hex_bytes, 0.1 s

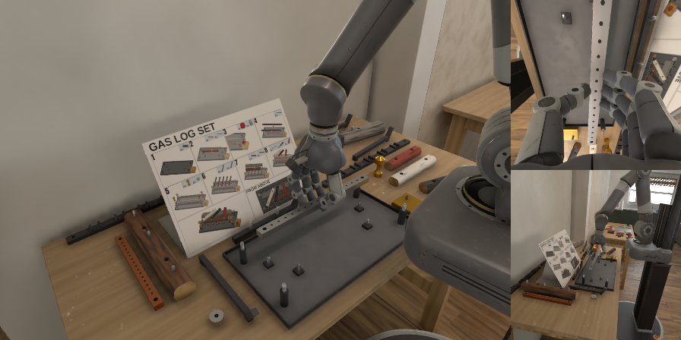R 121 523 679, -2 100 3, -59 -3 81, 15, tips 0 -20 175, 30 19 177, 0 18 178, -30 18 178. Base. Camera 644, -3 54 84, 100 6 0

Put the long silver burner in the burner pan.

7FD7FB82B800800800FFB800800800800800800800800800800800800800800800
